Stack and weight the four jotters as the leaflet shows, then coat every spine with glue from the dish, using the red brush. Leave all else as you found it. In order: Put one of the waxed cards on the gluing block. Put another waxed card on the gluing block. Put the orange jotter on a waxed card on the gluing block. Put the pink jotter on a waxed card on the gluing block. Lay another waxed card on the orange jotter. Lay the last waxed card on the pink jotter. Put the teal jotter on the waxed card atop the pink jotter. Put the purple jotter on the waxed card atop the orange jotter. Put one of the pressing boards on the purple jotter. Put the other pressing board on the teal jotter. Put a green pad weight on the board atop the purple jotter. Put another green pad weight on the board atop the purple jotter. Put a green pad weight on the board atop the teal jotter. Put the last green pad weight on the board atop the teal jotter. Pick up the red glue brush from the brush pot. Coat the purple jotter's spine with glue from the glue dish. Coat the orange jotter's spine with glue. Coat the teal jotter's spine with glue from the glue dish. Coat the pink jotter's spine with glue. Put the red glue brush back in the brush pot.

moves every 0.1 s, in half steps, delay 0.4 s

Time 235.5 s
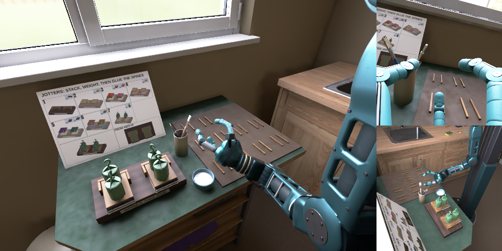C536 R516602387452491587582531549075t500454653i539523652m460523652e558576292

hold
hold
hold
hold
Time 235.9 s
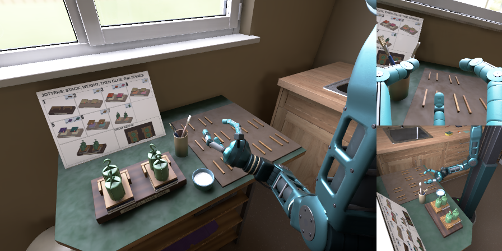C536 R520602387452491587582531549076t500454653i540523652m460523652e555576291

hold
hold
hold
hold
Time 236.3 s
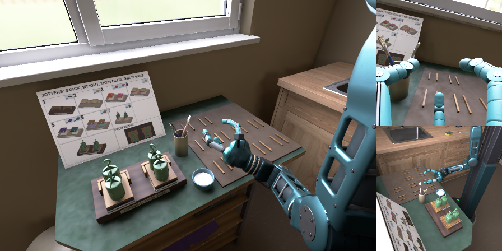C536 R520602387452491587582531548076t500454653i540523652m460523652e555576291

hold
hold
hold
hold
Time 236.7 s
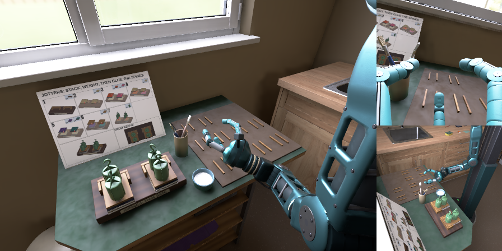C536 R520602387452491587582531548076t500454653i540523652m460523652e555576291

hold
hold
hold
hold
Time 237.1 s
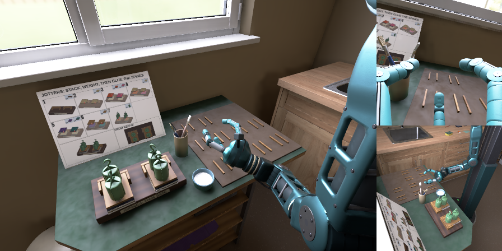C536 R520602387452491587582531548076t500454653i540523652m460523652e555576291

done
